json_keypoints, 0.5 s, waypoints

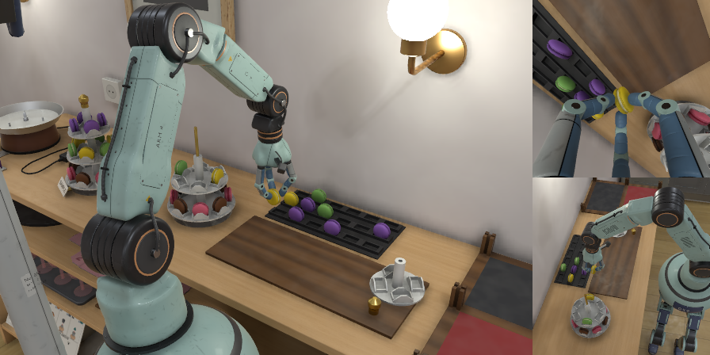R 15 -493 970, -1 -8 -100, 93 37 -4, 22, tips 0 -18 147, 17 10 147, -17 9 146. Base. Camera -681 469 1656, 53 -70 -48, -80 -59 -1
{"arm": {"points": [16.9, -484.0, 1089.3, -4.2, -501.1, 970.5, 34.9, -485.4, 968.8], "thumb": [0.0, -18.3, 146.9], "index": [17.0, 9.8, 146.7], "middle": [-16.9, 9.3, 146.5]}, "base": [0.0, 0.0, 0.000]}

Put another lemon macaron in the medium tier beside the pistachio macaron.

{"arm": {"points": [173.8, -384.8, 1148.4, 158.8, -397.3, 1029.3, 185.1, -390.5, 1028.3], "thumb": [0.0, -14.6, 144.7], "index": [11.3, 6.3, 144.0], "middle": [-12.4, 7.0, 144.5]}}
